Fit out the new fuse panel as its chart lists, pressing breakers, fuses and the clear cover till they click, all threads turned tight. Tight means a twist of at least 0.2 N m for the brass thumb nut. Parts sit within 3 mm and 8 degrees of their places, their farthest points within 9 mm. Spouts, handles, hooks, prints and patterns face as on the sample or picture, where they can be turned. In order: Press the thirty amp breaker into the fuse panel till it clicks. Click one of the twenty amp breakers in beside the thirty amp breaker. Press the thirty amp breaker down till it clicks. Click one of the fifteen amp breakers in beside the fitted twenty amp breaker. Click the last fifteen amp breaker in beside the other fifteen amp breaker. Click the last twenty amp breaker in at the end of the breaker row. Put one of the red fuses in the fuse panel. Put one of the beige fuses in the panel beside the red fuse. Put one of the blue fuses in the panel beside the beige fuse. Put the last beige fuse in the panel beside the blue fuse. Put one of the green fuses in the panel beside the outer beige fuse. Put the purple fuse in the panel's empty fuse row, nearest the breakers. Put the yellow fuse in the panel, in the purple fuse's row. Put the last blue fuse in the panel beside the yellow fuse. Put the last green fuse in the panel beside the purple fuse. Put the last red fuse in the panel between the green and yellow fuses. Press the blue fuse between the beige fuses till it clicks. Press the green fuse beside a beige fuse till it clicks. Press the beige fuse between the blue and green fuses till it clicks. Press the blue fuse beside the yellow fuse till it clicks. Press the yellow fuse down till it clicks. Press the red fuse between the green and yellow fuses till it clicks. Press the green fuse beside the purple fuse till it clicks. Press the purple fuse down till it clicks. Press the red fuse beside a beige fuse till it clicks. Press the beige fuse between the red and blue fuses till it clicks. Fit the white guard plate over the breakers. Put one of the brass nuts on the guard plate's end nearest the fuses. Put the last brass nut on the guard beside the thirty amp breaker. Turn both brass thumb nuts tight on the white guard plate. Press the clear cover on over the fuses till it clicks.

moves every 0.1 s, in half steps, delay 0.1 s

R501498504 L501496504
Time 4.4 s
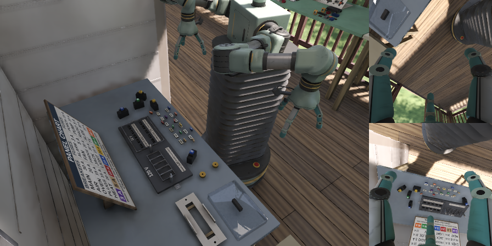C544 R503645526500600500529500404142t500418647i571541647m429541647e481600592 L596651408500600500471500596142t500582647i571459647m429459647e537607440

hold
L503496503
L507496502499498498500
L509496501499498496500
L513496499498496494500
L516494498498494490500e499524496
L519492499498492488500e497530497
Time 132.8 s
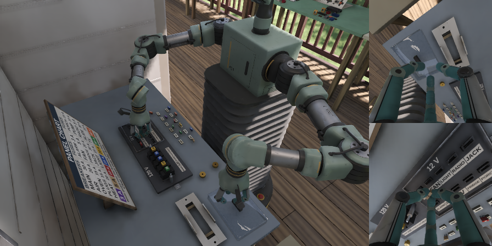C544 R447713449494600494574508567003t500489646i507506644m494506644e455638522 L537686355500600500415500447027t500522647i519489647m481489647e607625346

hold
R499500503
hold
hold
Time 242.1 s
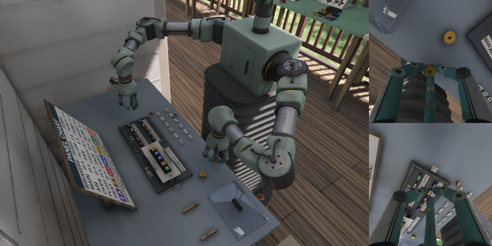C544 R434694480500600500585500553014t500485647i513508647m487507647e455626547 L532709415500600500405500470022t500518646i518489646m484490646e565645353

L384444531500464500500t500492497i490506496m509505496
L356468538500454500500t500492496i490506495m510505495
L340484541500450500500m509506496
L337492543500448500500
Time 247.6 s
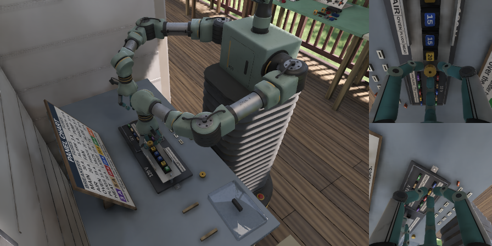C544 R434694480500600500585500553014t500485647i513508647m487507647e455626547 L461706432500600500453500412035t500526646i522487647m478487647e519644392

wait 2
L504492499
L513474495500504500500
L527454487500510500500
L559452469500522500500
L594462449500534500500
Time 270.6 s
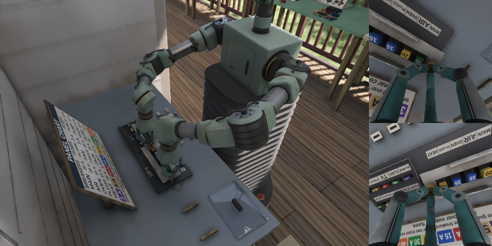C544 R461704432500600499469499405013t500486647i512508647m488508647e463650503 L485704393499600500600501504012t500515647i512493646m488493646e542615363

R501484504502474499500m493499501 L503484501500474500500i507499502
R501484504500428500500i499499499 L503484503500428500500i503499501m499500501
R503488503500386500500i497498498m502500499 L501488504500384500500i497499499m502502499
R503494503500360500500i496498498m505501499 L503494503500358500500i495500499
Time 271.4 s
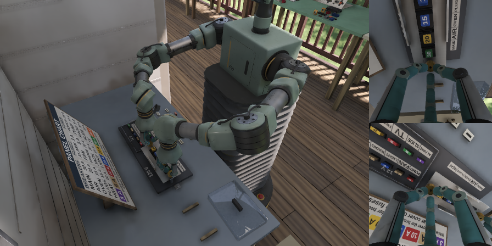C544 R461702433500600500566500425014t500486647i513507646m487507647e460642503 L486702393500600500546500589013t500515647i513493647m487493647e544617362

R501498502498344501500 L503498501500340500500
R501498504498344501500 L503498503500340500500
R501498502500344500500e499476498 L501498502500342500500e505538496
R501498504500342500500 L501500504500342500500
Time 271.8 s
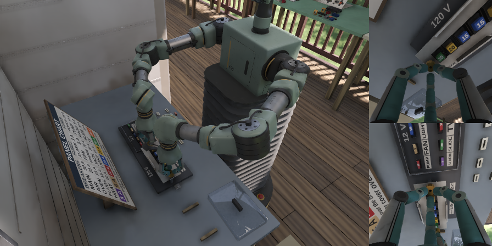C544 R461702433500600500599500512013t500486647i513507646m487507647e459635503 L486702393500600500451500587012t500515647i512493647m488493647e545622361

R503498501500342500500 L501500502500340500500
R503498501500342500500 L503500501500340500500
R503498501500344500500 L503498501500340500500
R501498504499344498500 L503498501500342500500
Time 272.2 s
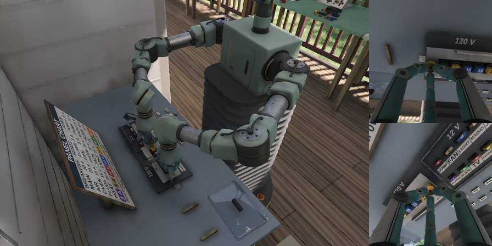C544 R461702433500600500563500577013t500486647i513507646m487507647e459632502 L486703393500600500404500528012t500515647i512493647m488493647e546627360

R501498504499344498500 L501498504500342500500
R501498504499342498500 L501498504500342500500
R501498502498342501500 L501498504500340500500
R501498502498342501500 L501498502500340500500
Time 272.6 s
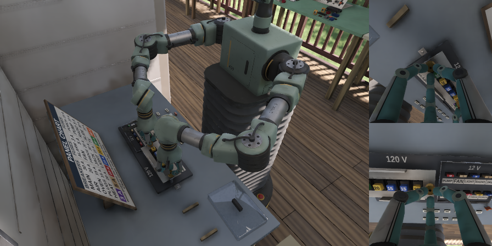C544 R461703433501600500482500598013t500486647i513507646m487507647e459627501 L486703393500600500417500445012t500515647i512493647m488493647e547632360

R501498502498342501500 L501498502500340500500
R501498504500344500500 L501498502500340500500
R501498504500344500500 L503498501499342498500
R501498504500344500500 L501500504499342498500
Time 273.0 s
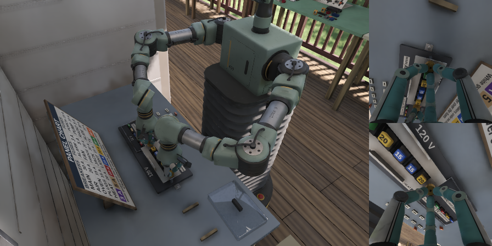C544 R461703433500600500413500550013t500486647i513507646m487507647e459622500 L486703393499600500490500400012t500515647i512493647m488493647e548638360

R501498502499342498500 L501498504500342500500
R501498502499342498500 L501498504500340500500
R503498503500342500500 L501498502500340500500
R503498503500342500500 L501500502500340500500
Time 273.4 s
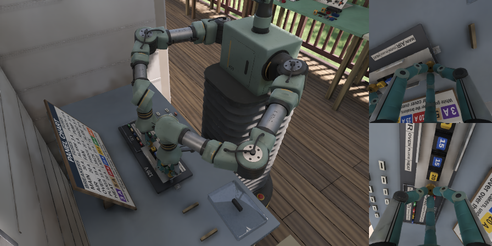C544 R461703433501600500410500456013t500486647i513507646m487507647e460618499 L486703393500600500578500437012t500515647i512493647m488493647e549646362

R501498504500368500500 L501498502500368500500
R501500502500416500500 L503498501500414500500
R501498502
R501498504500486500500
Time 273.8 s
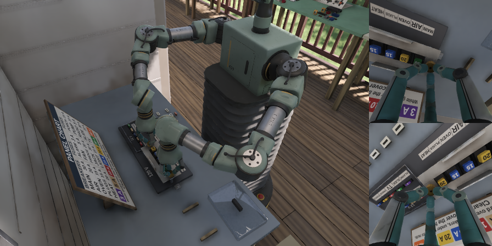C544 R461703433500600500447500415013t500486647i513507646m487507647e460617498 L486703393500600500599500488012t500515647i512493647m488493647e549650363

hold
hold
hold
R501504502 L501504504
R501510502500508500500 L501510504500508500500
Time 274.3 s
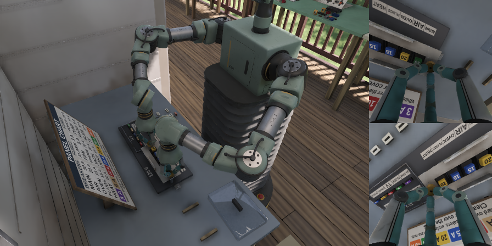C544 R461703433500600500450500413013t500486647i513507646m487507647e460617498 L486703393500600500600500492012t500515647i512493647m488493647e549651363

R503512501500548500500 L501510504500548500500
R503506501500594500500 L501506502498596501500
R501506504500632500500e497528503 L503506501498634501500
R500504504500650500500 L503506501499652498500m500498501
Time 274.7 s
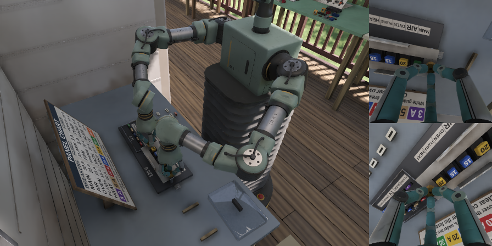C544 R461704432500600500427500431013t500486647i512506646m487508647e460618498 L486704393499600500593501463012t500515647i512493646m488494646e549650363

R500504504500658500500i501502502 L503506501499658498500i501500501
R500504504502660499500m501498499 L503506501499660498500m500497501
R501504504502660499500i501503502 L503506501499662498500i501501501
R501506504502660499500 L503506501500662500500m500496501
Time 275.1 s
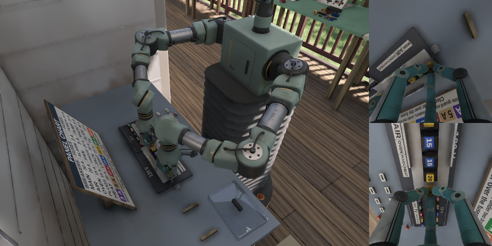C544 R461704432500600500400500510012t500486647i512505646m487508647e460621499 L486704393500600500532500405012t500515647i512492646m488495646e549643361

R501506504500660500500i501504502 L503506501500662500500i502501501
R501506504500660500500 L503506501500662500500m499496501
R501506504502660499500i501505502m501498499e500536504 L503506501498662501500m499496501
R501506504502660499500m502498499 L501506502498662501500
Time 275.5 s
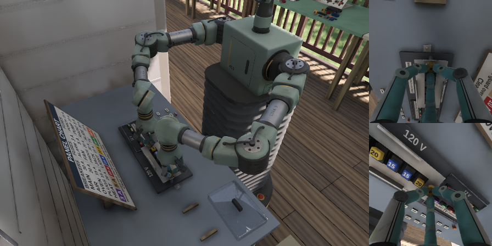C544 R461704432500600499444501583013t500486647i512506646m487508647e459624500 L486704393500600500447500415012t500515647i512493646m488493646e548637360

R501506504502660499500 L501506502498662501500
R501506504500660500500i502505502 L501506502500662500500m498497502
R501506504500660500500i502506502 L501506502500662500500i502501502
R501506504500660500500 L501506502500662500500
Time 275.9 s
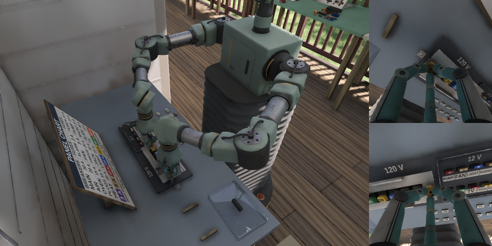C544 R461704432500600500527500596013t500486647i512506646m487508647e459629501 L486704393500600500401500487012t500515647i512492646m489492646e546631360

R501506504499660498500 L501506502500662500500
R503506503499660498500i502506503m503498499 L501506502500662500500m497498502
R503506503500660500500e505546502 L503506501500662500500i503502501m497498501
R503506503502660499500i502507503 L503506501500662500500
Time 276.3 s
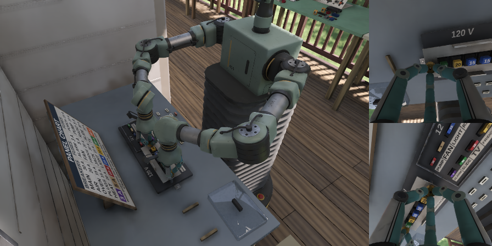C544 R461704432500600500591500541013t500486647i512506646m487507647e459633502 L486704393500600500427500568012t500515647i511492647m488492647e545625361

R503506503500660500500 L503506501500662500500i504502501
R503506503500660500500i503507503m503498499 L501506504500662500500i504502501
R503506503500660500500 L501506504500662500500m497498502
R503506501500660500500i503508503 L503506503499662498500
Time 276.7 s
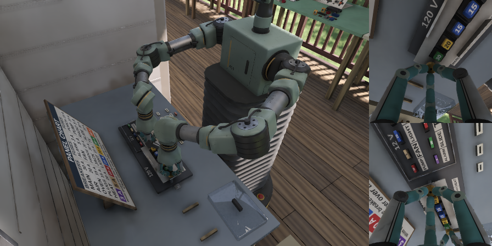C544 R461704433500600500590500457013t500486647i512506646m487507647e460639503 L486704393499600500506500600012t500515647i511493646m488492646e544621361

R503506501500660500500 L503506503499662498500i505502502
R503506501500660500500m503497498 L503506501499662498500m497498502
R503506501500658500500 L503506501500662500500
R503506501500650500500i503509503 L503506501500654500500
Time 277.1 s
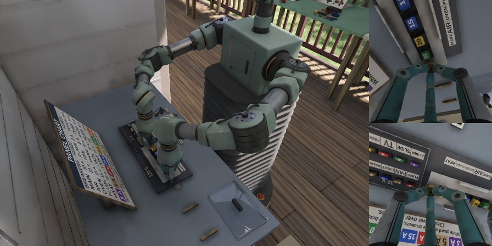C544 R461704433500600500524500403013t500486647i512506646m487507647e461645503 L485704393500600500581501558012t500515647i511493646m488493646e543617363

R503506501500612500500m504497498 L503506503499612498500
L503506503499566498500i506500502
R501506502i504509503
hold
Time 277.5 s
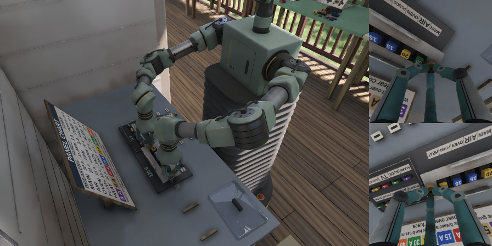C544 R461704433501600499468500405013t500486647i512506646m487507647e463650503 L485704393499600500600501504012t500515647i511494646m488493646e542614363

Li506499502
Rm504497497 Lm496497502
Ri504510503
R501500502 L503500501i506499502
R501488502m505497497 L504488500
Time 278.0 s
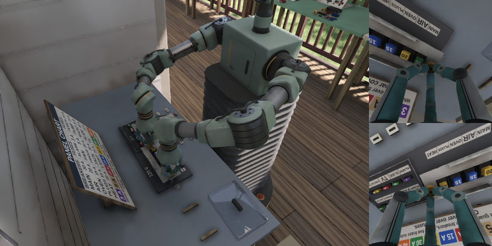C544 R461704433501600499466500406013t500486647i512506646m487507647e463651503 L485704393499600500600501501012t500515647i512494646m488493646e542614363

R501484502501474502500 L503484501502474499500i506499502
R502484499501428502500i503505502m501500500 L503484501500426500500i500499500
R503488501500384500500i499495499m498502502e492470497 L503488503500382500500i496500499m502501499
R503492503500358500500i497492498m497502502 L503494503500356500500m503502499
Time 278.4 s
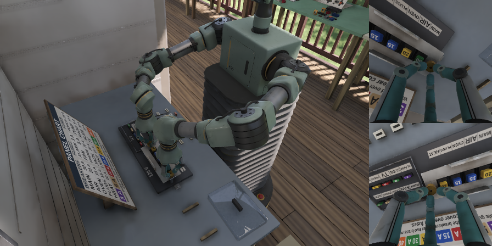C544 R461703432500600500478500402015t500486647i515516649m491505644e462648503 L485703393500600500599500514018t500515647i517493648m484491648e543614363

R503496503500348500500 L503498503500346500500
R501498502500344500500i498496498 L501498502500342500500m502501499
R501500502499342498500 L501498502500340500500
R501498502499342498500 L501498502500340500500
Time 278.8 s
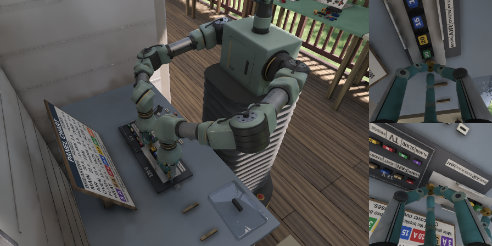C544 R461702432500600500555500417013t500486647i513508647m488507646e460643503 L486702393500600500558500582014t500515647i513493647m487492647e543616362

R501498504499342498500 L503498501500340500500
R501498504500342500500 L503498501500340500500
R501498504498342501500 L503498501500340500500
R501498502498342501500 L501498504498340501500
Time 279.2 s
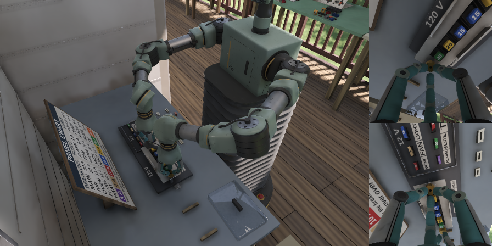C544 R461702433501600500599499489012t500486647i512507646m488507646e459636503 L486703393500600500473500596013t500515647i513493647m488493647e545620361

R501498502499342498500 L501500504498340501500
R501498502500342500500 L501498504500340500500
R501498504500342500500 L501500502500340500500e506542498
R503498501498342501500 L501498502500340500500
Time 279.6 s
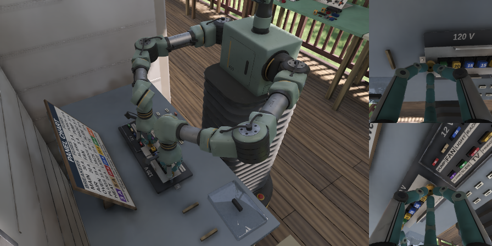C544 R461703433500600500572499569012t500486647i512507646m488507646e459630502 L486703393500600500409500541013t500515647i513493647m488493647e546625360

R503498503499342498500e502482495 L503498501500340500500
R503498503499342498500 L501498502500340500500
R501498504500342500500 L501498502498342501500
R501500502498342501500 L501500504500342500500
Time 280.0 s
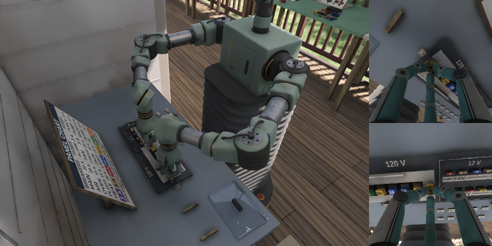C544 R461703432501600500493500600012t500486647i512507646m488507646e459626501 L486703393500600500411500455013t500515647i513493647m488493647e547631360

R501500502500342500500 L501500504500340500500
R501498502500342500500 L503498503500340500500
R501498504500342500500 L503498501500340500500
R501498504499342498500 L501498502500340500500
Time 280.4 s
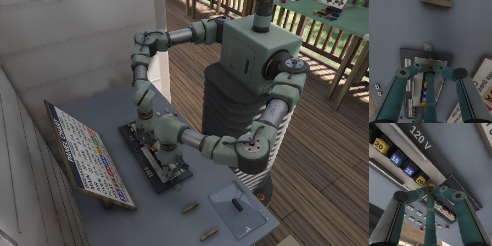C544 R461703432500600500419500559012t500486647i512507646m488507646e459622500 L486703393500600500478500403013t500515647i513493647m488493647e548636360

R501498504499342498500 L501498502500340500500
R501498502499342498500 L501498504500340500500
R501498502500342500500 L501498504500340500500
R501498502500342500500e504494494 L501498504500340500500
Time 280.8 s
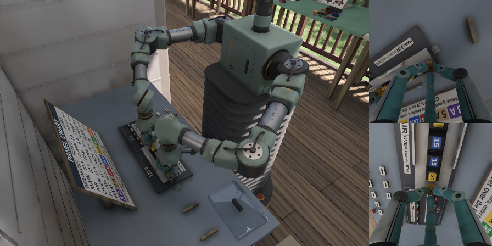C544 R461703433500600500403500476012t500486647i512507646m488507646e460619499 L486703393500600500561500421013t500515647i513493647m488493647e549643361

R501498504500368500500 L501498502500368500500
R501498504499414498500 L503500501500414500500
hold
hold
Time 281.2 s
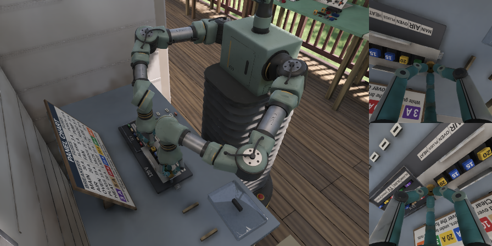C544 R461703433500600500445500416012t500486647i512507646m488507646e460618498 L486703393500600500599500484013t500515647i513493647m488493647e549649362

hold
hold
hold
R503506501 L501504502
R503512501498508501500 L501510502500508500500
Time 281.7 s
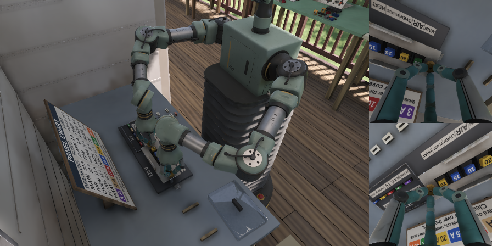C544 R461703433501600500451501413012t500486647i512507646m488507646e460618498 L486704393500600500600500491013t500515647i513493647m488493647e549650362

R503512501501548502500 L501510504500548500500
R501506504501596502500 L501506504500596500500
R501506504500632500500m499501501 L503506501499634498500
R500506504500650500500i500502501 L503506501499652498500i501500500
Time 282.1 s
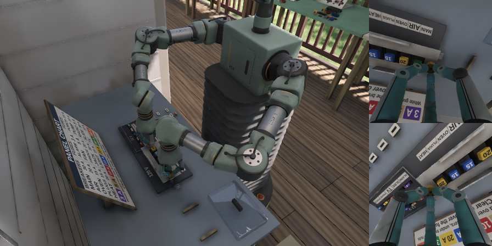C544 R461704432500600500428500431012t500486647i512506646m489507646e460619498 L486704393499600500592501462012t500515647i512493646m487494646e549647362

R500506504500658500500m498500501 L503506501499658498500
R501506504502660499500 L503506501500660500500
R501506504502660499500i500503501 L503506501500662500500m500498501
R501506504502660499500m497500502 L503506501498662501500i501501501
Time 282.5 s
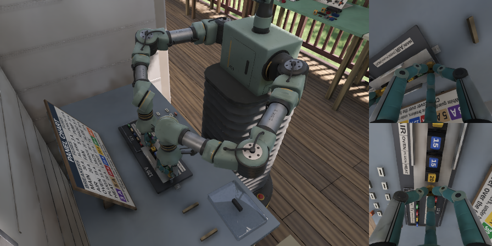C544 R461704432500600500400500498012t500486647i513506646m489507646e460621499 L486704393500600500542500409012t500515647i512492646m488494646e548642361

R501506504500660500500i500504502 L503504501498662501500m500497501
R501506504500660500500e498538507 L503506501497662499500
R501506504500660500500 L503506501499662498500
R502506506500662500500m496500502 L501506502499662498500
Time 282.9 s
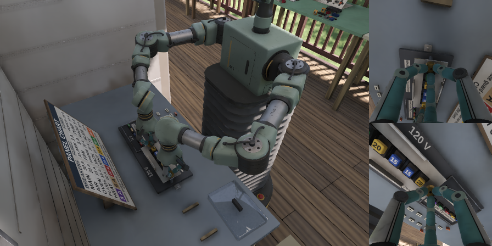C544 R461704432500600500434500575012t500486647i512506646m489507646e460624500 L486704393499600500456500410012t500515647i512492646m488494646e548636360

R502508506500662500500i501504501 L501506502500662500500m499497501
R502508506500660500500 L503506501500662500500
R503508503500660500500 L503506501500662500500i501502501
R503508503499660498500 L501506502500662500500
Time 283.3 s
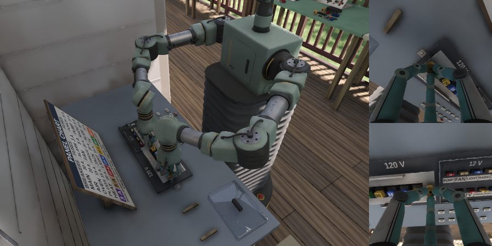C544 R461704432500600500516500599012t500486647i512507646m489507646e459629501 L486704393500600500403500477012t500515647i512492646m488493646e546629360

R503508503501660497500m495500502 L501506502500662500500m499497502
R503508503502660499500 L501506502500662500500
R503506501502660499500 L501506502500662500500
R503506501500660500500m494501502 L503506501500662500500i502502501
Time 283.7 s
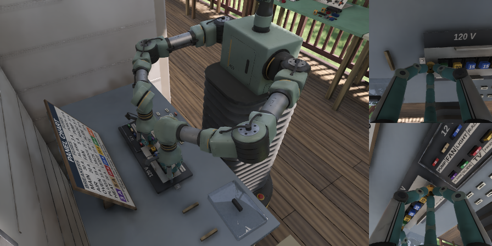C544 R461704433501600500586500551012t500486647i512507646m489507646e459634502 L486704393500600500420500560012t500515647i512492647m488493647e545624361

R501506502500662500500i502504502 L503506501500662500500
R501506502500662500500 L501506502500662500500
R501506502502660499500m494501502e510552498 L501506502500662500500m498497501
R501506502502660499500m494501502 L501506502500662500500i503502501
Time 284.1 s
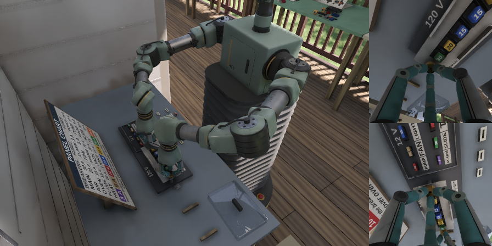C544 R461704433501600500594499466012t500486647i512507646m488507646e460639503 L486704393500600500496500600012t500515647i512493647m488493647e544620362

R501506502503660501500 L501506502500662500500
R501506502501660502500i503503502m494501502 L503506501499662498500
R501506502501660502500 L503506501499662498500
R501506502500654500500 L503506501499654498500
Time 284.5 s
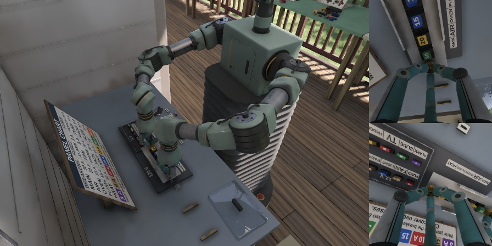C544 R461704433500600500524500403013t500486647i512508646m487507646e462648503 L486704393499600500582501558012t500515647i512494647m488493646e542616363

R501506502500612500500i503503502 L503506501499614498500
R501506502500566500500 Li504500501
Ri504503502 Lm498498501
hold
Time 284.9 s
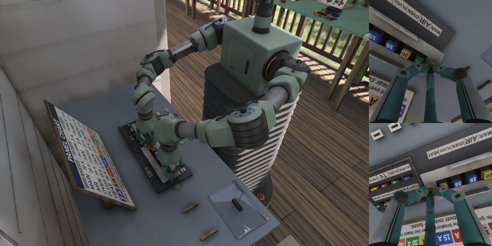C544 R461704432500600499467499406013t500486647i512507646m487507646e463652503 L486704393499600500600501503012t500515647i512494646m488493646e542614364

hold
Li504499502m498498502
R501500502 L503498503
R501490502 L503488503
R501484502502474499500m496502503 L503484503502476499500m497498502
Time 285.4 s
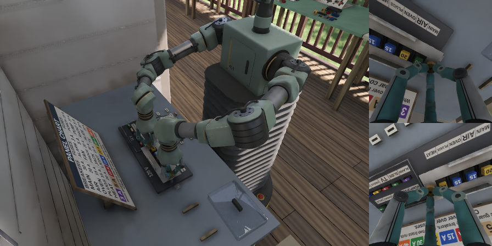C544 R461704432500600499464499407013t500486647i512507646m487507646e463652503 L486704393499600500600501501012t500515647i513494646m488493647e542614364

R501484502500428500500i502501501m499501501 L501484502500428500500i501499500m498499501
R501488504500384500500i498498499m503500499 L501488502500384500500i498500499m501501499
R502494506500358500500m504499498 L503494503500358500500i497500499
R503496503500348500500 L503498503500346500500m501502499
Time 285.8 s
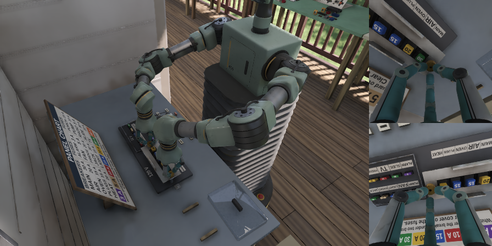C544 R461703432500600500494500400017t500486647i515509648m484508648e462648503 L485703393500600500595500530016t500515647i515493647m486491648e542613363

R501498502500344500500i499499499m502499499 L503498501500342500500
R501498502500342500500 L501498502500340500500
R501498502500342500500 L501498502500340500500
R501498504499342498500 L501498504500340500500
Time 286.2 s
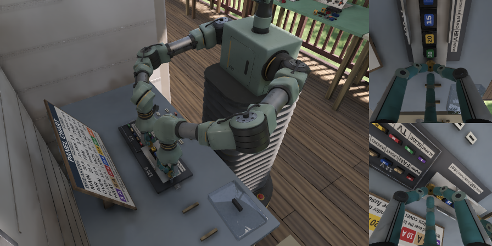C544 R461703432500600500571500430014t500486647i513507647m487507647e460641503 L486703393500600500540500592013t500515647i513493647m487493647e543617362

R501498504499342498500 L503498501500340500500
R501498504497342499500 L503500501500342500500
R501498502498342501500e499478492 L501498502498342501500
R501498502500342500500 L501500504498342501500
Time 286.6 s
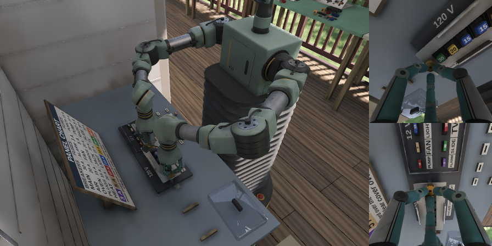C544 R461703433500600500600500509013t500486647i513507647m487507647e459635503 L486703393500600500454500589013t500515647i513493647m487493647e545621361

R501498502500342500500 L501498504498340501500
R501498504500342500500 L503498503500340500500
R503498503499342498500 L503498501500340500500
R503498501499342498500 L501498502500340500500
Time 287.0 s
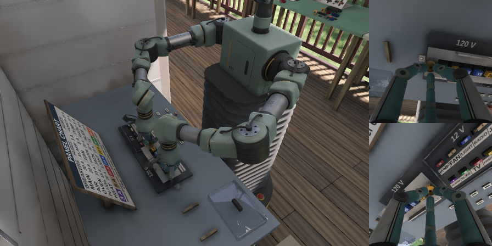C544 R461703433500600500557500582013t500486647i513507647m487507647e459630502 L486703393500600500402500522013t500515647i513493647m487493647e546625360

R503498501499342498500 L501498502500340500500
R501498502498342501500 L501500504500340500500
R501498504498342501500 L501498502500340500500
R501498504498342501500 L501498502500342500500
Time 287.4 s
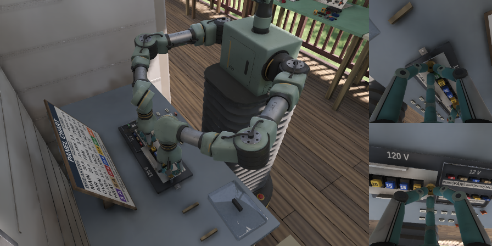C544 R461703432501600500473500596013t500486647i513507647m487507647e459626501 L486703393500600500421500438013t500515647i513493647m487493647e547630360

R501498504499342498500 L501498502500342500500
R501498502500342500500 L501500504500342500500e504546505
R501498502500342500500 L503500503500340500500
R501498502500342500500 L503500503500340500500
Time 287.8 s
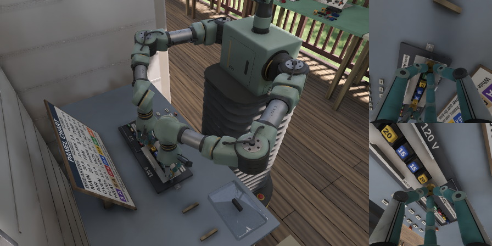C544 R461703432500600500409500541013t500486647i513507647m487507647e460622500 L486703393500600500497500400013t500515647i513493647m487493647e548636360

R501498502499340498500 L503498501500340500500
R501500504500340500500 L501498502500340500500
R501498504499342498500 L501498502500342500500
R501498504500368500500 L501498504500368500500
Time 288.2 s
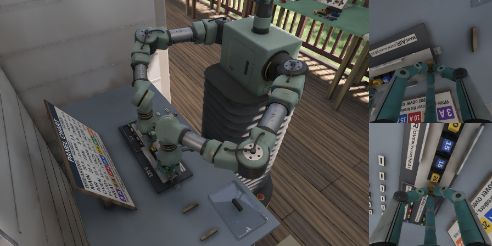C544 R461703432500600500410500456013t500486647i513507647m487507647e460619498 L486704393500600500576501434013t500515647i513493647m487493647e549644361

R501498502500414500500 L501498504500414500500
hold
hold
hold
